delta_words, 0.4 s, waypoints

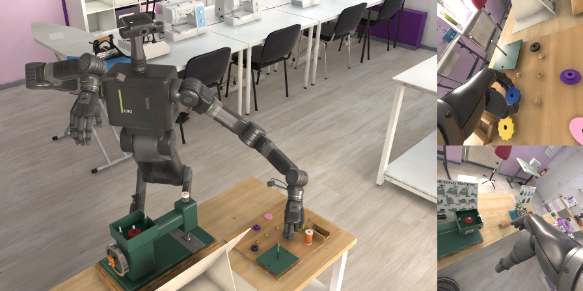R -419 744 1295, 0 100 0, -17 0 -99, 96, tips 15 -12 123, 21 106 124, 4 106 125, -13 107 122, -28 104 102. L 270 1252 1370, 0 100 0, 17 0 98, 37, tips 15 -21 124, 24 -72 125, 6 -73 125, -10 -40 59, -21 -40 54. Base. Camera 1280, 0 52 85, 100 1 0

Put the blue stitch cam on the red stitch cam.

R right 0 tipaway 0t500500500 L left 33 up 43 near 18 ccw 1 tipleft 1 close 15t501487497i499508499m500505498r500499498l500499498 B500500500
